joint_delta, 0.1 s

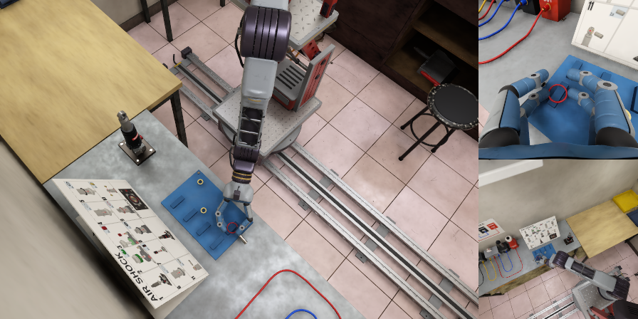R joints -37 80 91 4 -49 90, 697 434 837, 70 47 -54, 55 -83 -1, 27, tips 18 -22 146, 18 22 146, -18 24 146, -18 -23 146. Torso joints 627. Base. Camera 917 601 1907, -34 -27 -90, -70 71 6

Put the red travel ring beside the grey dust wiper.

R500500500500500500503t500499499i500502500m500499500r500501500 B500500500
